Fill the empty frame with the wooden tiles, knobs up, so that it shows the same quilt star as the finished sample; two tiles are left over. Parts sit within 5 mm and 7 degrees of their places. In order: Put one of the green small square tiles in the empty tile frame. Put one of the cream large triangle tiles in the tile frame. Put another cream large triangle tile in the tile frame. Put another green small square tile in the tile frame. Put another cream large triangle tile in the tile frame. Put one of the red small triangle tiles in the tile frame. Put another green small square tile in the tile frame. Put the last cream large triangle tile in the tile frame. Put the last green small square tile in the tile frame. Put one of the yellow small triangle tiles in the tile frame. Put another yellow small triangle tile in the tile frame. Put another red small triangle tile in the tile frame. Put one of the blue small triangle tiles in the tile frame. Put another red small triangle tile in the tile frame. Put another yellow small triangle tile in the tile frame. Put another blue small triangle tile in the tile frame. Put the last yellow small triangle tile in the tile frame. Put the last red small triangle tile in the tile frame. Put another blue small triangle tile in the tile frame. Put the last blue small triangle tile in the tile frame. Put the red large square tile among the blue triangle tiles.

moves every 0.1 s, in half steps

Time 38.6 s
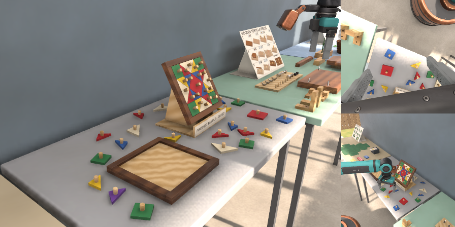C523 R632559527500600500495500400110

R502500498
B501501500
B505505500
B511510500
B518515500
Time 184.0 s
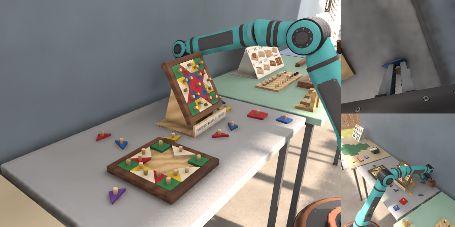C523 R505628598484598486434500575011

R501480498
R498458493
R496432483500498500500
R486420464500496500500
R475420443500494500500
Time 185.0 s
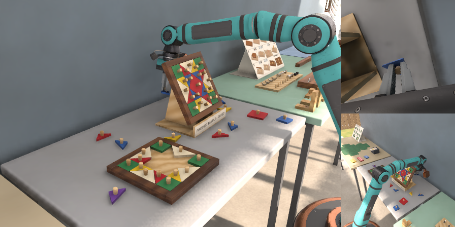C523 R493610573486598485427500568011

R433496370499484501500
R433500371499484501500
R433500372499484501500
R434500372498484501500
R436498372498484501500
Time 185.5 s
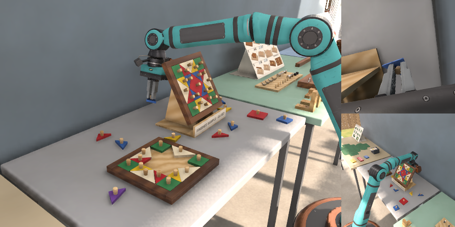C523 R479610546488598483420500560011

R439498370500484500500
R442498369500486500500
R446500366498486501500
R449500365498488501500
R455500362498488501500
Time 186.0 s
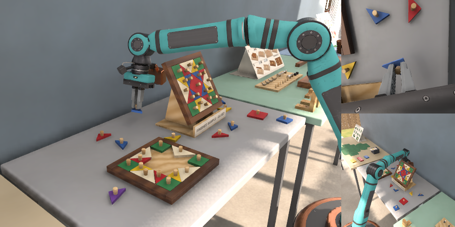C523 R467610519489598482414500551011

R459500360
R469498360500494500500
R479498359
R496498359498502501500
R516498359498508501500
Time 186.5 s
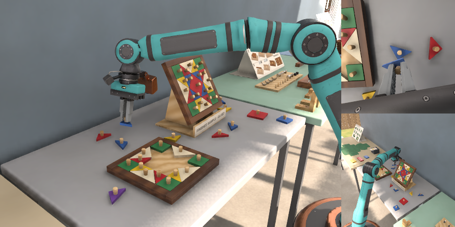C523 R461610490490598482413500549011

R537500363498514501500
R554504368500520500500
R568510375500524500500
R579518380500526500500
R580524392499526498500
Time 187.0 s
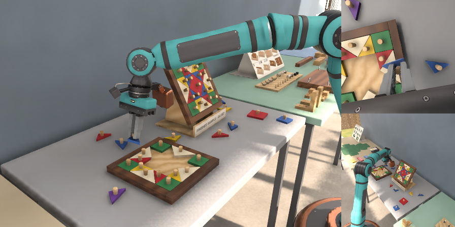C523 R473612463487598484422500562011

R577526407499524498500
R562524428499520498500
R545520448500514500500
R527512471
R514506486
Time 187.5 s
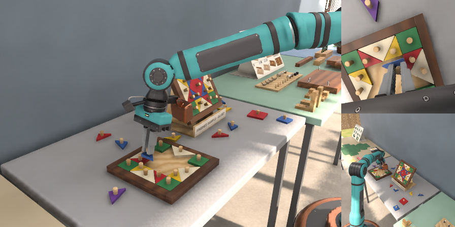C523 R483617450485598486429500571011

hold
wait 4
R503500503
hold
hold
hold
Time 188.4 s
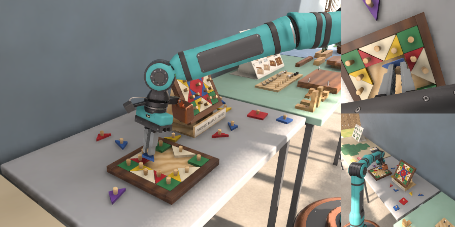C523 R484617450485598485429500571011

R503508500500502500500
R503520500
R503532500
R500534500500502500500
R497528500
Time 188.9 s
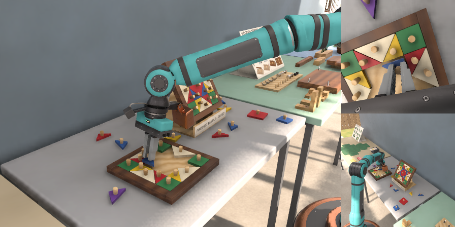C523 R484622450485598486430500572011

R497522500
R497516500
R500512500
hold
hold
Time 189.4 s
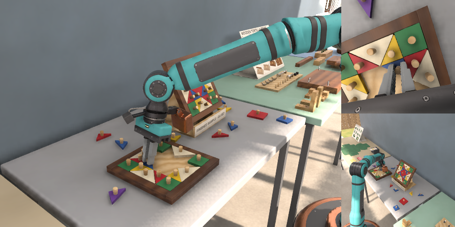C523 R483625450485598486431500572011

hold
R501500501500500500510
hold
hold
hold
R501494499
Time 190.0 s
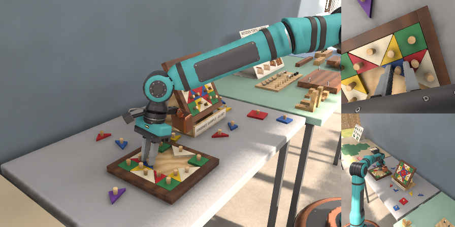C523 R483625450486598486431500572021

R501476499
R501458501499500501512
R496448510500498500500
R487452520
R469460539503494497500
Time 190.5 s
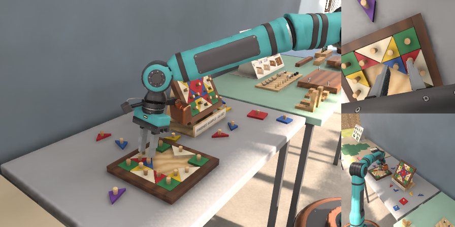C523 R481617452486598486430500571033

R452468557504490496500
R432476579507486493500
R418484597508484494500
R410492609510484493500
R407496612510484493500
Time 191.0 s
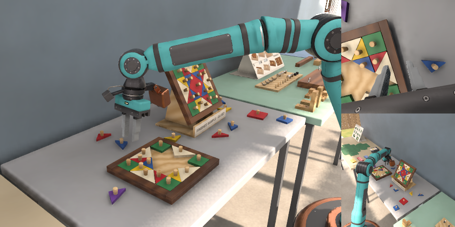C523 R466613469492599489423500564033

R406502611510484494500
R406510612511482494500
R407520611511482494500
R409528609511482494500
R418534599510484493500
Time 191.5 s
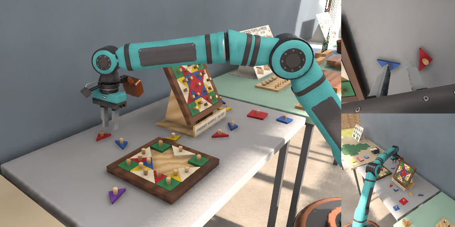C523 R447616492498600496415500553033

R429534585508488495500
R449530562507492496500
R466522541504494500500
R483512523
hold
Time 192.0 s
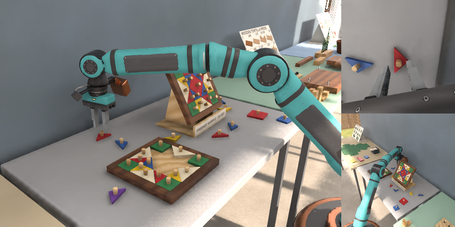C523 R437622503500600499413501548033

hold
hold
hold
R504510500
R504522500
R504532500
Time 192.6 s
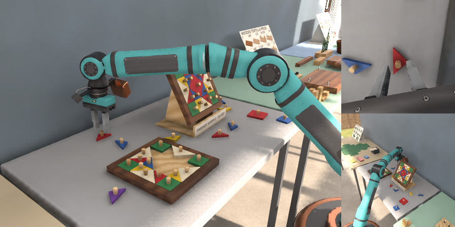C523 R437624503500600500413500549033

R503532501
R503524501
R503516501
R503508501
hold
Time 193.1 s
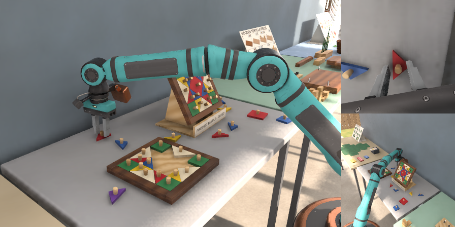C523 R437628503500600500413500549033

hold
R503498501500500500466
hold
hold
hold
R502496499
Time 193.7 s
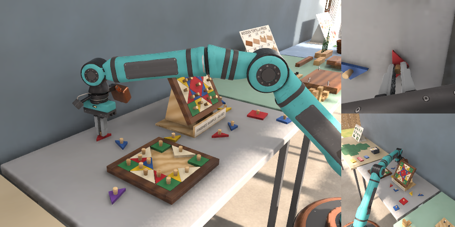C523 R438629503500600500413500549011

R502486499
R503472498
R510452497500496500500
R520436491500492500500
R540434481500484500500
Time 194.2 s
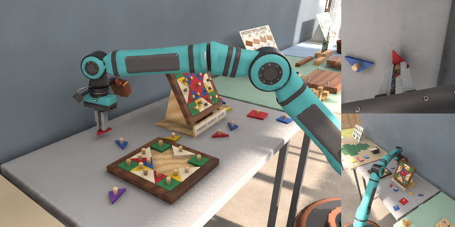C523 R439621502500600500411500546011

R560442468500478500500
R581454457500468500500
R597468449500462500500
R607480444500458500500
R611488441500456500500
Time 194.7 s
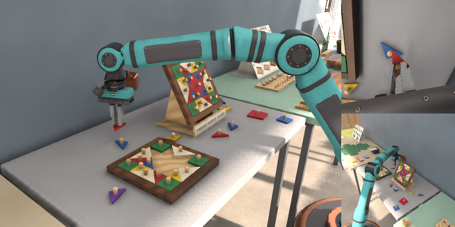C523 R456614493500600500403500523011

R612494440500456500500
R612498440500456500500
R613500438500456500500
R612502440500456500500
R611506441500456500500
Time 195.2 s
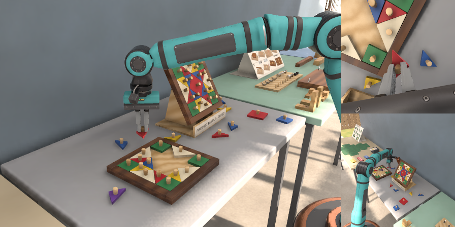C523 R479614480500600500400500491011

R609510442498456500500
R599514447498460500500
R586512455498466500500
R564512466500476500500
R542508477500484500500
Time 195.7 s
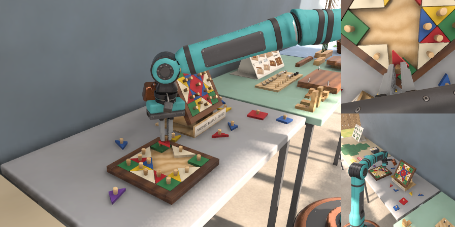C523 R497616470500600500406500467011

R523504489
R510500495500496500500
hold
hold
hold
R502510501
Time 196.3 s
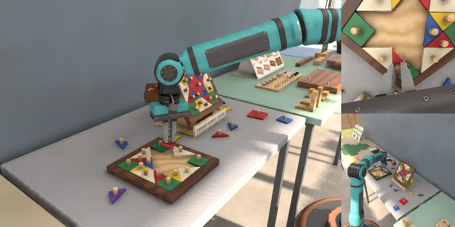C523 R499617469500600500407500464011

R502522501
R502534501
R502538501
R502532505
R503522508
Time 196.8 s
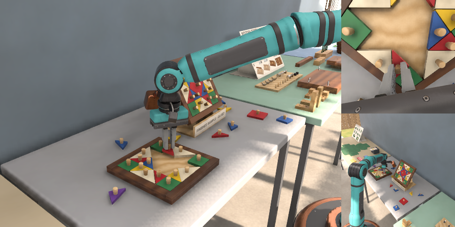C523 R499623470500600500407500464011

R503514508
R504510506
hold
hold
R502500501
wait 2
R502500501500500500510
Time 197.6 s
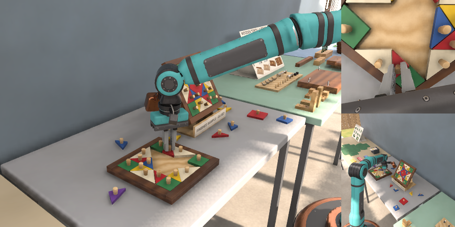C523 R499625470500600500407500464011

hold
hold
hold
R503488499
R503466499
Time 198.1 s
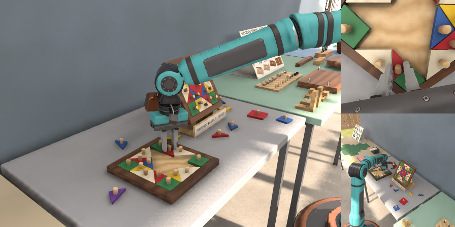C523 R499625470500600500407500464021

R507450498500500500512
R517446496500502500500
R535452488500504500500
R557456479500508500500
R585460478500512500500
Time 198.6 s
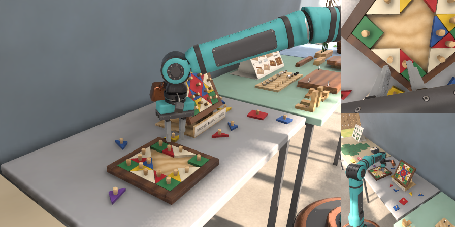C523 R505615468500600500406500467033

R609466480500516500500
R627474494498520499500
R632480514498522499500
R628486540496524499500
R621490562496524499500
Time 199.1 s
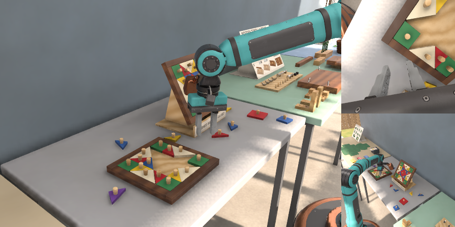C523 R530610470500600498402500481033

R612492580494522499500
R602496594494520497500
R591496605494518497500
R583498611496516498500
R577498616496514500500
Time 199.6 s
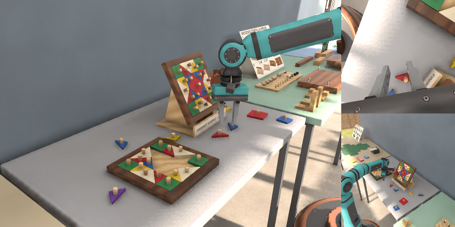C523 R549609490500600494400500495033

R572500620496512500500
R564502624494510500500
R556502629494508498500
R548504632494506498500
R542504633496504500500
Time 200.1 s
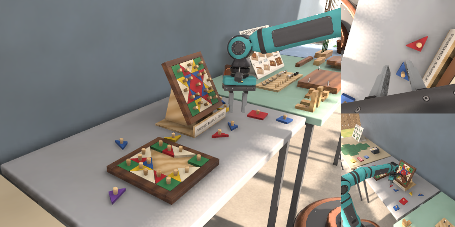C523 R562610516500599489400500502033

R534506635496502500500
R527506637494500500500
R519510639494498498500
R512516640494496500500
R501524640494496500500
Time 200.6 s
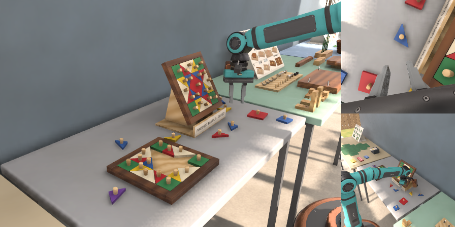C523 R566612544500599484400500502033

R491534638494496500500
R480540631494496500500
R475546613496496498500
R474540587496496500500
R479532560
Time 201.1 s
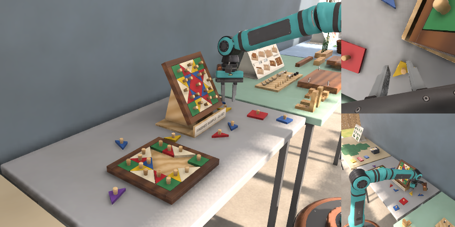C523 R562620567500598479400500499033

R486520536
R494512518
hold
hold
R500498498
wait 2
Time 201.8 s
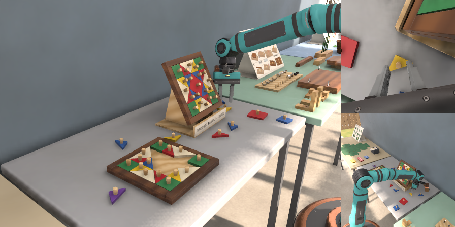C523 R561622571500598479400500499033

hold
R500500498
R500500496
hold
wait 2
R502512500
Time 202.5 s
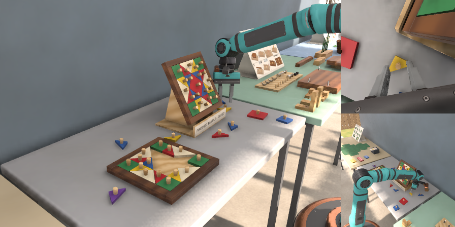C523 R560622570500598479400500499033

R502522500
R502532500
R502532500
R502526500
R502518500
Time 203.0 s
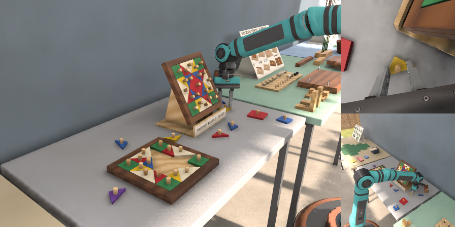C523 R561628571500598479400500499033

hold
hold
R500500498
R500500498500498500466
hold
hold
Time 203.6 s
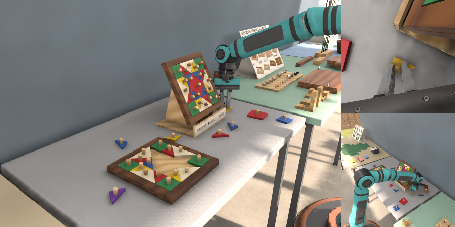C523 R561628571500598479400500498012

hold
R502492498
R502480498
R504462494
R508442486
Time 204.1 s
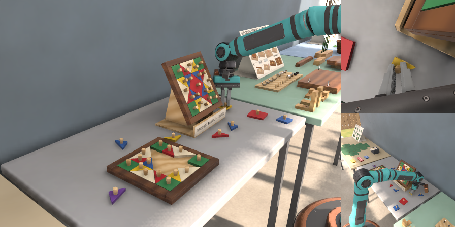C523 R561625570500598479400500498011

R516432466502496500500
R526432444502492500500
R537442418502488500500
R544452395502486500500
R545462378502482500500
